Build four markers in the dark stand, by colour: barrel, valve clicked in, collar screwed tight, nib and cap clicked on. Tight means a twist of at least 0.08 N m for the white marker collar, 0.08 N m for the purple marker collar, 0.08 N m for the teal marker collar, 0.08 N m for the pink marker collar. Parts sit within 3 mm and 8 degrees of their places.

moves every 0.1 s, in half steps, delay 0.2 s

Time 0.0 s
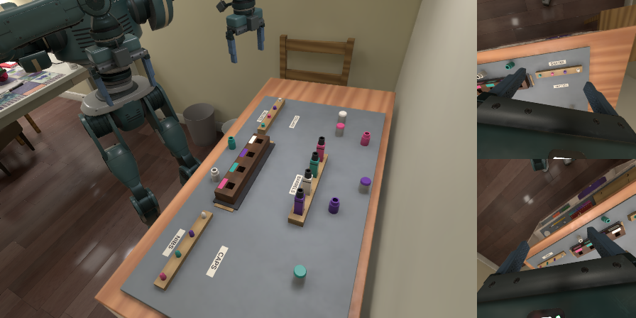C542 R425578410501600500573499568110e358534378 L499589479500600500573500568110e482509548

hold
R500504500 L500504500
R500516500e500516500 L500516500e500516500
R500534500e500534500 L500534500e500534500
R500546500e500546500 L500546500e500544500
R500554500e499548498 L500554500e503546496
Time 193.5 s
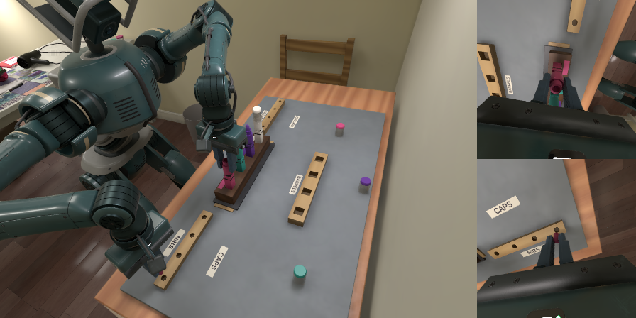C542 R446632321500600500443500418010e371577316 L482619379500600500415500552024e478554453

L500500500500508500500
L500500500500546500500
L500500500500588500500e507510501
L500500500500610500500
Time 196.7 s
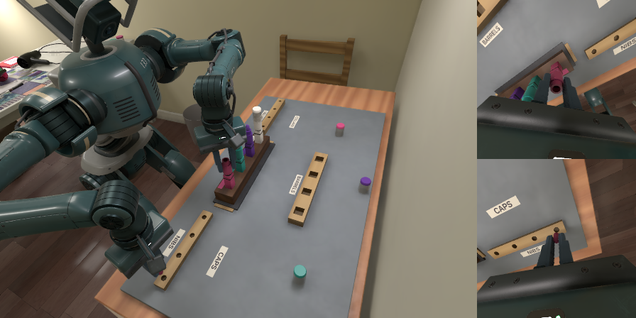C542 R446632321500600500443500418010e371577316 L482619379500600501405500470024e486572453

L500500500499500498511
hold
hold
hold
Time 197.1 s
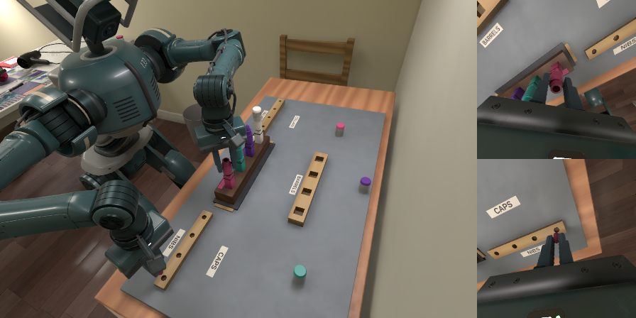C542 R446632321500600500443500418010e371577316 L482619379500600500405500470035e486572453

L500500500500492500500
L500500500500454500500
L500502500500412500500
L500502500500392500500e498490501
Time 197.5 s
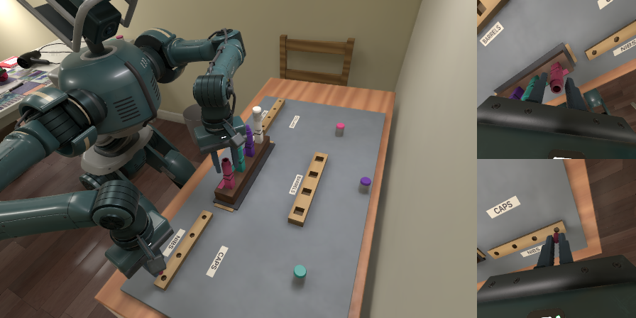C542 R446632321500600500443500418010e371577316 L482619379500600500410500457035e486572453

L500502500500388500500
L500500500500388500500
L500500500500386500500e497490499
L500500500502386499500
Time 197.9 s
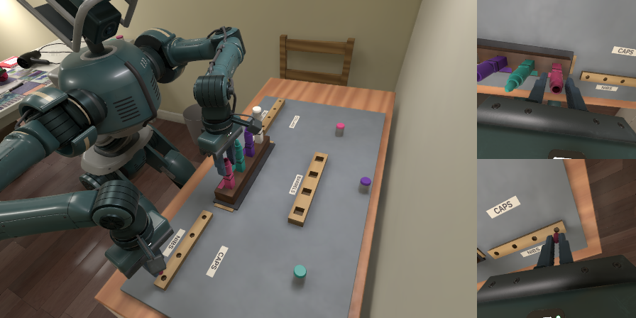C542 R446632321500600500443500418010e371577316 L482620379500600500468500405035e486571454

L499498498502386499500
L500500500500388500500e497488499
L500500500499388498500
L500500500499386498500
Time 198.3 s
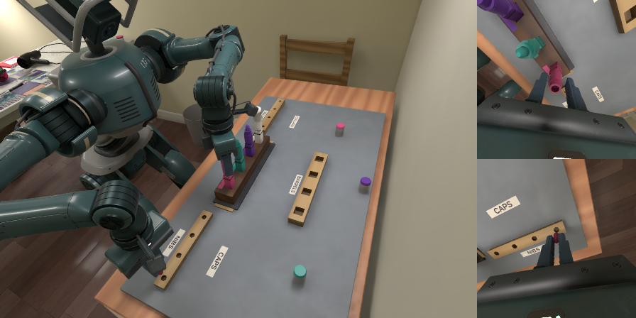C542 R446632321500600500443500418010e371577316 L482620378500600500548501412035e485568453

L500500500500388500500e496486500
L500500500500386500500
L500500500500388500500
L500500500502388499500e494490496
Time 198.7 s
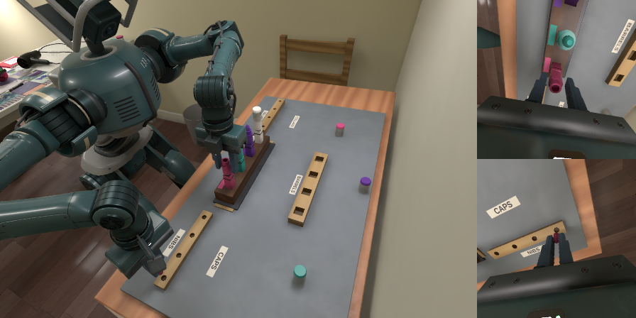C542 R446632321500600500443500418010e371577316 L482619379500600500594500466035e485566454

L501500502502386499500
L500500500500388500500e494482501
L500500500499388498500
L500498500499388498500
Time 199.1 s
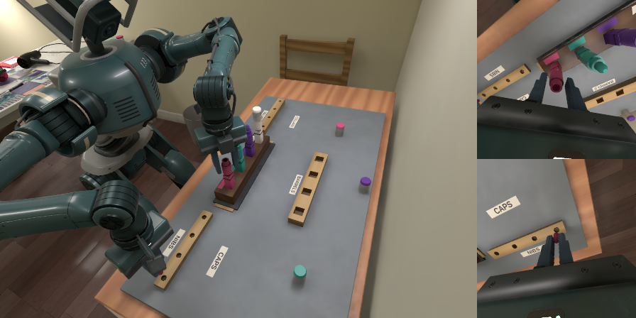C542 R446632321500600500443500418010e371577316 L482620379500600501583500555035e483563454

L498500501500396500500e493486499
L500500500500432500500
hold
hold
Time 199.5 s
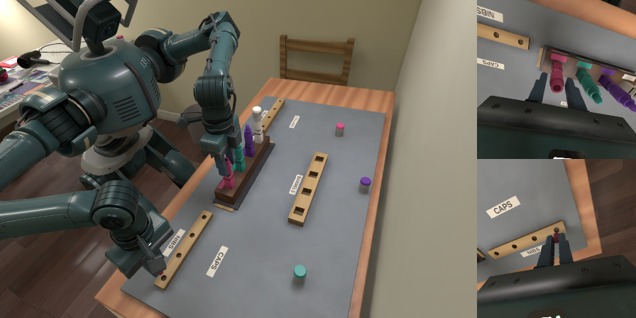C542 R446632321500600500443500418010e371577316 L482619379500600501529499596035e482560453

L500502500500500500478
hold
hold
L500500500
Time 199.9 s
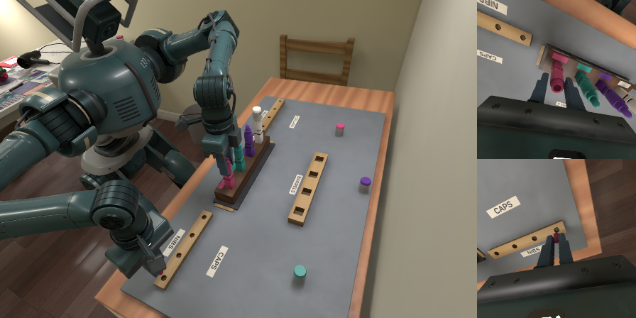C542 R446632321500600500443500418010e371577316 L482620379500600500527499596025e482560453

L500500500500508500500
L500500500500546500500
L500500500501588502500e505512502
L500500500501608502500
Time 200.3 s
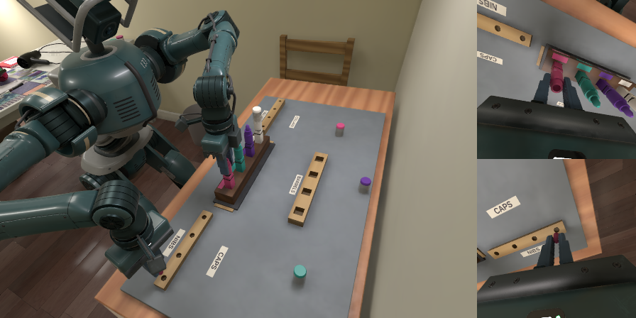C542 R446632321500600500443500418010e371577316 L482620379500600500540499592024e482561453

L500500500500612500500
L501500502500612500500e505510502
L501500502500612500500
L501500502500612500500
